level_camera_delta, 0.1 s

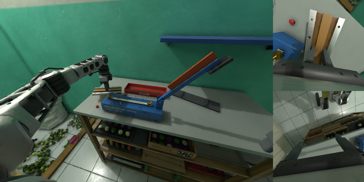R 338 205 74, 0 100 0, -93 0 38, 110. L -210 359 557, 0 100 0, -11 0 99, 23. Base. Camera 426, 0 56 83, 100 0 0

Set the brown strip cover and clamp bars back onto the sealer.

R500500500 L543471500500509500494 B500500500
